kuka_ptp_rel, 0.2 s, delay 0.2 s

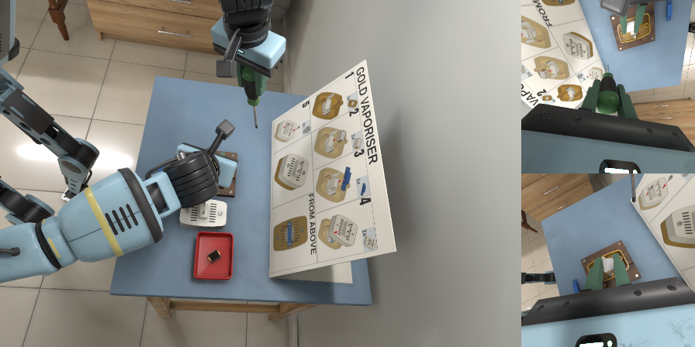R joints 98 11 -79 68 -78 59 -50, 560 95 112, -9 68 -72, 99 12 -1, 19. L joints 124 28 -82 86 82 -104 136, 585 174 277, 16 15 -98, -97 18 -14, 29. Torso joints 398. Camera 689 -266 758, -3 49 -87, 91 38 18

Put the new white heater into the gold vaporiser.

R: PTP_REL {A1 -0.78, A2 -2.44, A3 0.18, A4 -4.69, A5 1.22, A6 2.71, A7 -6.20}
R: GRIP(13.9)
L: GRIP(0.4)
